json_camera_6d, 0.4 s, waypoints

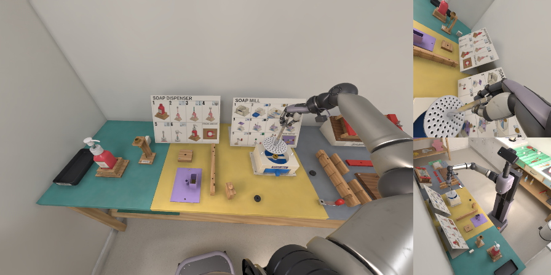R 346 -58 600, -1 69 72, -67 -54 51, 2, tips 12 32 105, 20 50 105, 5 43 105, -9 36 47. Base. Head -12 46. Camera 682, 0 -70 -72
{"arm": {"position": [0.346, -0.058, 0.600], "rotation": [-0.739, 0.481, -0.471, -0.674, -0.536, 0.509], "gripper": 0.002, "thumb": [0.012, 0.032, 0.105], "index": [0.020, 0.050, 0.105], "middle": [0.005, 0.043, 0.105], "ring": [-0.009, 0.036, 0.047]}, "base": [0.000, 0.000, 0.000], "head": [-0.202, 0.800]}

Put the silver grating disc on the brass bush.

{"arm": {"position": [0.374, -0.020, 0.619], "rotation": [-0.738, 0.489, -0.464, -0.674, -0.530, 0.514], "gripper": 0.000, "thumb": [0.014, 0.042, 0.101], "index": [0.018, 0.043, 0.103], "middle": [0.005, 0.042, 0.104], "ring": [-0.009, 0.036, 0.047]}, "base": [0.000, 0.000, -0.001], "head": [-0.193, 0.798]}
